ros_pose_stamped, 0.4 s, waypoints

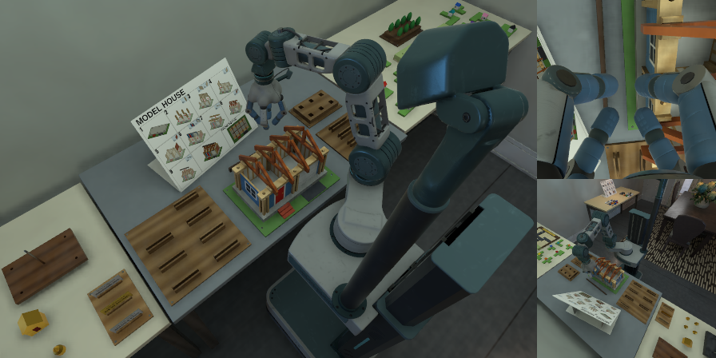R 514 -35 1005, -9 1 -100, -68 73 7, 30, tips 0 -24 158, 25 0 158, 0 25 158, -25 0 158. Base. Camera -103 470 1819, 44 -36 -82, -64 -77 0
pose: {position: {x: 0.5138, y: -0.0352, z: 1.0049}, orientation: {x: 0.365, y: -0.930, z: -0.019, w: 0.040}}
gripper: {position: 0.0302}
thumb: {thumb_x: 0.0000, thumb_y: -0.0244, thumb_z: 0.1581}
index: {index_x: 0.0245, index_y: 0.0000, index_z: 0.1578}
middle: {middle_x: 0.0000, middle_y: 0.0248, middle_z: 0.1575}
ring: {ring_x: -0.0245, ring_y: 0.0000, ring_z: 0.1576}
base: {forward: 0.0000, left: 0.0000, turn_left: 0.000}

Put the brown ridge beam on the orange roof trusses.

pose: {position: {x: 0.5478, y: -0.0178, z: 0.8533}, orientation: {x: 0.359, y: -0.932, z: -0.021, w: 0.043}}
gripper: {position: 0.0301}
thumb: {thumb_x: 0.0000, thumb_y: -0.0243, thumb_z: 0.1581}
index: {index_x: 0.0244, index_y: 0.0000, index_z: 0.1578}
middle: {middle_x: 0.0000, middle_y: 0.0247, middle_z: 0.1576}
ring: {ring_x: -0.0244, ring_y: 0.0000, ring_z: 0.1576}
base: {forward: 0.0002, left: 0.0000, turn_left: 0.000}
